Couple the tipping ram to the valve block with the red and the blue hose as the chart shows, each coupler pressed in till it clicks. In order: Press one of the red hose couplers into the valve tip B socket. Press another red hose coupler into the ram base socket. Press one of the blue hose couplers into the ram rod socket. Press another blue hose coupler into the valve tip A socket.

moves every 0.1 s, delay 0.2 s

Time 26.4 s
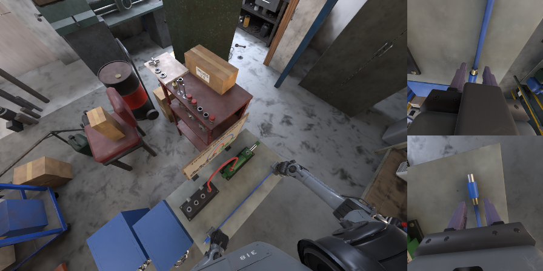C565 R632753302521596518565500424040e626629239 L514753202488599489565500424040e460649169

hold
R500500499
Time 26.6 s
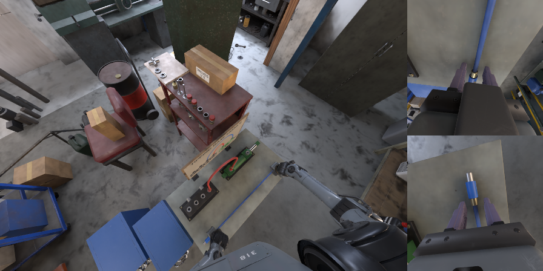C565 R632754303521596518565501424040e625629239 L515755202488599489565500424040e460649169

R499499499500500500460 L500500500500500500460
R500500500
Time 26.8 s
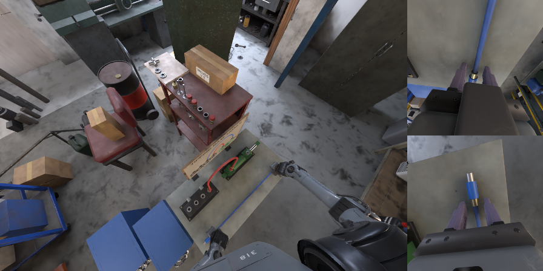C565 R632754303521596518565500424040e625629239 L515755202488599490565500424040e460649169

hold
R500500500
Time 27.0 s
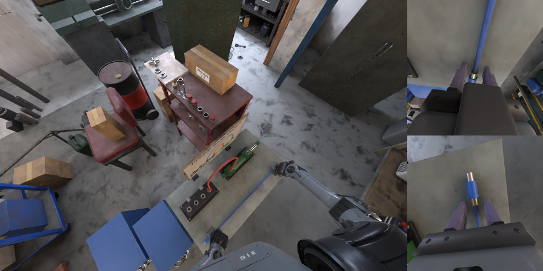C565 R632754303521596518565501424040e625629239 L515755202488599490565500424040e460649169

hold
hold
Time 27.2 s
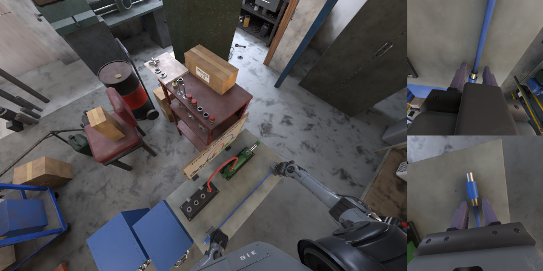C565 R632754303521596518565501424026e625629239 L515755202488599490565500424040e460649169

hold
hold
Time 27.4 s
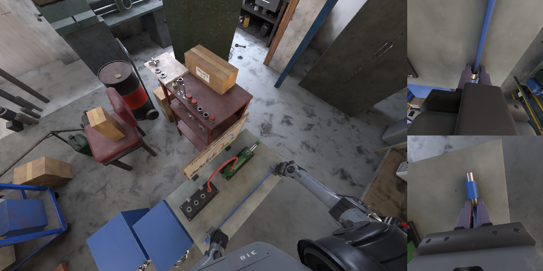C565 R632754303521596518565500424014e625629239 L515755202488599490565500424015e460649169

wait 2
R500490500500503504500 L500490501502499498500
R499479499501506508500 L501479502505498496500
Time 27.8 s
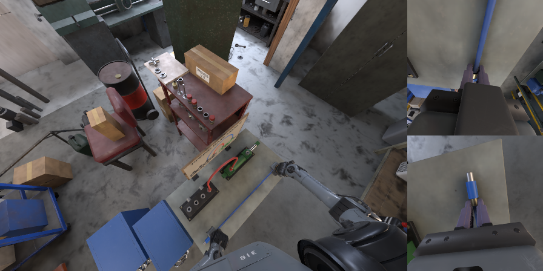C565 R632754303521596518565501424014e625629239 L515755202488599490565500424014e460649169

R499473499502507510500 L502473502508498495500
R497471500502509512500e517485485 L502471502510497494500
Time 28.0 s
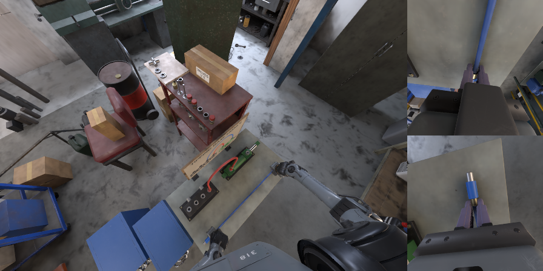C565 R632751303517597518562503422014e629626237 L514751202491599492566500425014e456648167

R496471502502510514500e514486485 L501471503511496493500
R495473502502511515500 L500473504511496493500
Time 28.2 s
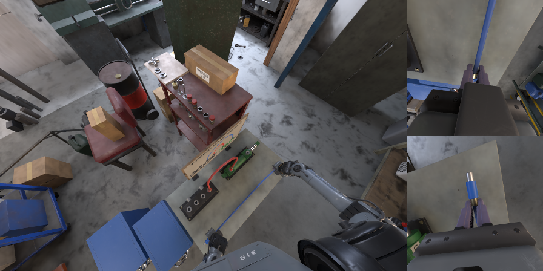C565 R632745302511598519557509418014e633623234 L515745203495600498567502426014e450648164

R496475502502511515500 L500476505511497493500
R495478502502511514500 L500479506511497493500
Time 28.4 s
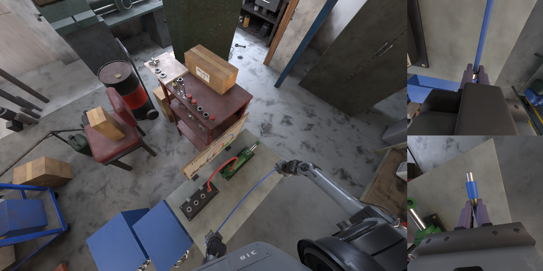C565 R630738302501598520548517414014e635620231 L515738204501600507570504429014e445646162

R494480503502511514500 L500480506511496493500
R493480503502511515500 L499480507512496493500
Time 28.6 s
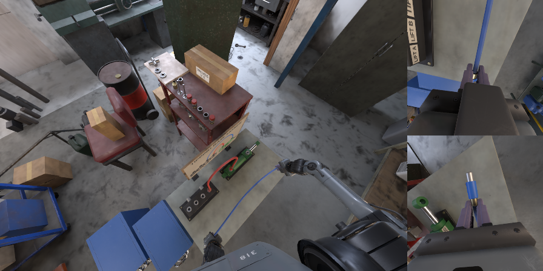C565 R630734303494598521541521411014e636618230 L515735204504599513571506430014e442646161

R493480504503511515500 L499480508512496492500
R491482504503511514500 L498481509511497492500
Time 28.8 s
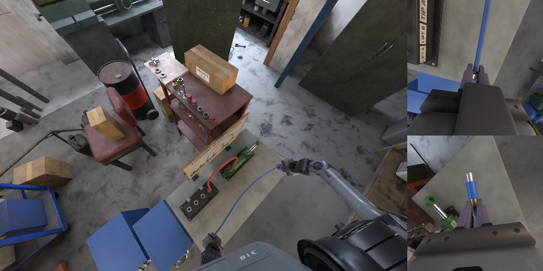C565 R628728304484596524528528408014e638616226 L515729206511597524574508434014e437644158

R489484506502511514500 L497483512511497493500
R487485508502510515500 L496485515512496493500
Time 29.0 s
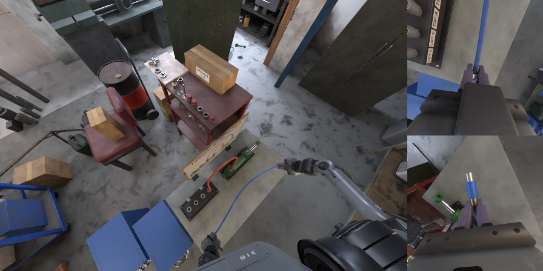C565 R626724304475593528516533407014e638616224 L515724208516593533577509437014e433642156

R486486509502510515500 L495486516512496492500
R485487509503511514500 L494487516511497493500
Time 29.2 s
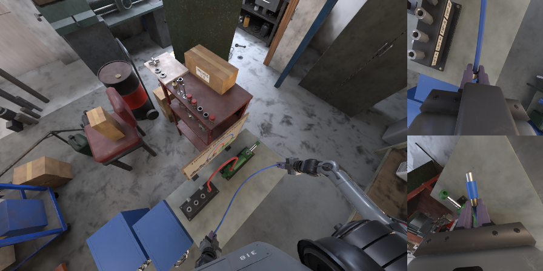C565 R624720306468589532505535406014e637617222 L514721211520589541579511439014e430641156

R484487509503511514500 L494487517511497493500e486496504
R484487509502511515500 L495487517511496492500
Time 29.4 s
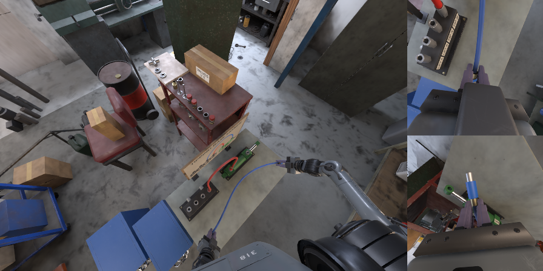C565 R620717308461585536493536407014e636619220 L513718214523584549581511443014e426640155

R483488511502511515500 L495488518511496492500
R482490511502511514500 L494490519512497493500
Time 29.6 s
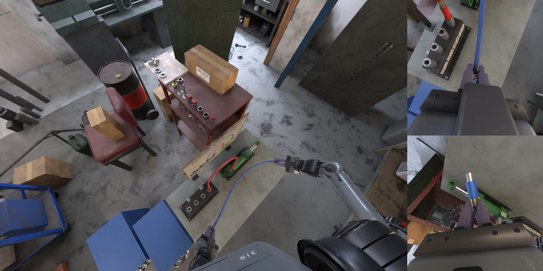C565 R617714310455579542481537409014e634621219 L511715218526578557583511446014e424639156

R480491512503511514500 L493491521512497493500
R478492513503511514500 L492493523511496492500
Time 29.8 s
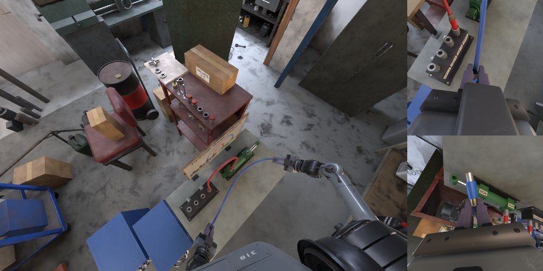C565 R614713312451575545472536411014e632622218 L510713221528573562585511449014e423639156

R477494513502511515500 L492494524511496492500
R477495513503511515500 L493495524511497493500
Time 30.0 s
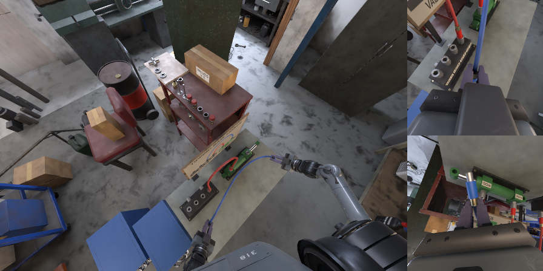C565 R608710315447566553458533416014e627627216 L509710227531563571587510453014e420638158

R477495513503511514500 L493495525511497493500
R477495513502511514500e474519496 L493495525511496493500
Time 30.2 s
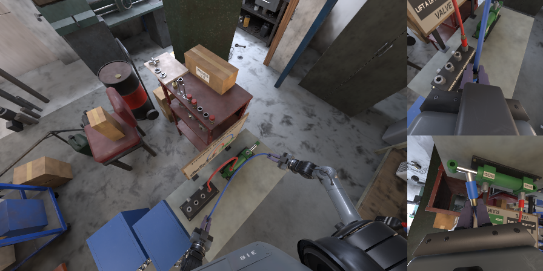C565 R604709317445561557450530419014e625629215 L507710231532557576589509455014e420639159

R477496513502511514500 L494495525511496493500
R477497511503511514500 L494496525511497492500e506507512
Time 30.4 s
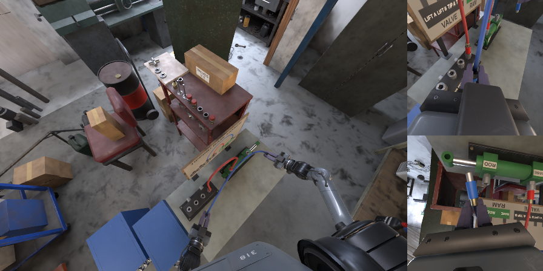C565 R598708321443552564438524426014e617635214 L505708238533546582591508459014e421640161

R477498511503511514500 L494498525511497492500
R477500510502510514500 L495499524511496493500
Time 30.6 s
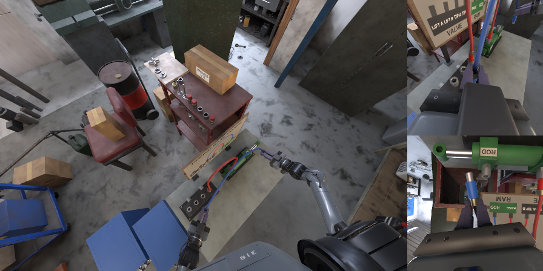C565 R593707323444545570429518432014e611639213 L504707244533537587592506462014e422641163

R479502509502509513500 L497502522510497494500
R482506507502508510500 L497506520508497495500
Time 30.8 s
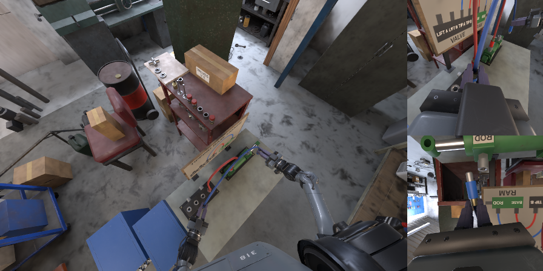C565 R589707325445539574424513437014e607640212 L503707248533530589593504464014e423642165

R485508506501505507500 L496508516505498497500
R490509504500503504500 L498508511503499498500
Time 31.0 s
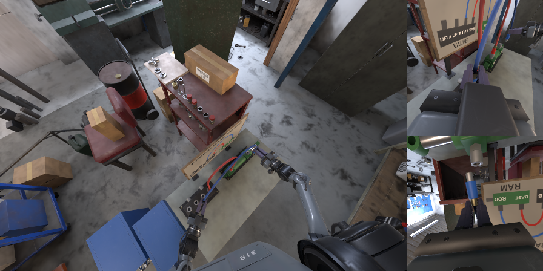C565 R583707328447531579418504444014e599644213 L502708254532519593594501467014e429645168

R495505502 L499506505
R499502501
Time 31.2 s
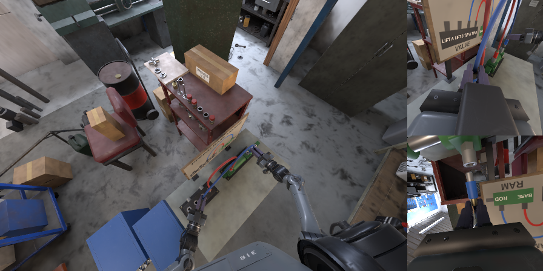C565 R580709329448528581416501446014e597645214 L501709257531516594595501469014e431646169

L500500500
hold
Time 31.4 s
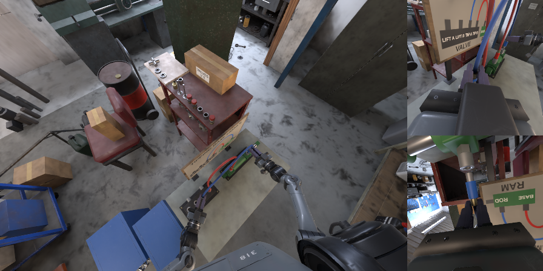C564 R579710329449528582415500447014e596645214 L501710258531515594595500469014e432646169

hold
hold
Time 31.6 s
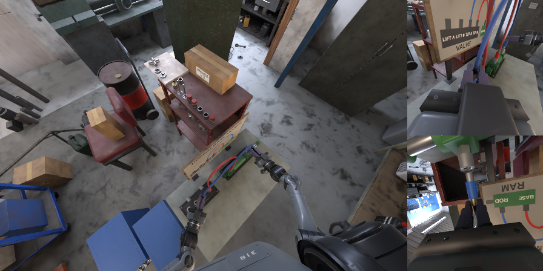C565 R579711329449528581415500447014e597645215 L501710258531515594595500469014e432646169

R501500499
L501501500
R501503500 L501504500
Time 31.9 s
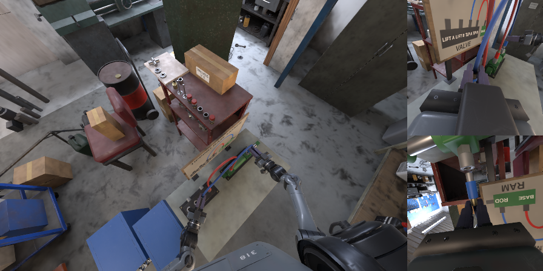C565 R579711329449528581415500447014e597645215 L501710258531515594595500469014e432646169

R501507500 L500507501
R500509500 L500509501
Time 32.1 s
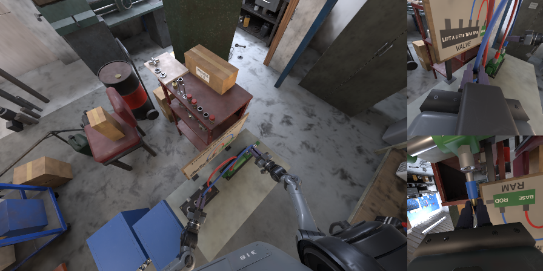C565 R579711329449528581415500447014e597645215 L501711258531515594595500469014e433646169

R500510500 L500510499
R500512498499500500500 L500511498499500500500
